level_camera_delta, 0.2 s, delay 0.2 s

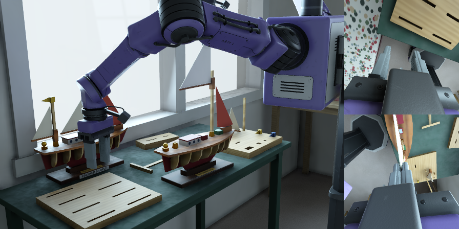R 125 95 1484, 0 100 0, -69 0 73, 5. L -211 386 1039, 0 100 0, 51 0 86, 45. Base. Camera 598, 0 24 97, 100 2 0

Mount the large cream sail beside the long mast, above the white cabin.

R500599500500500500495 L500500500
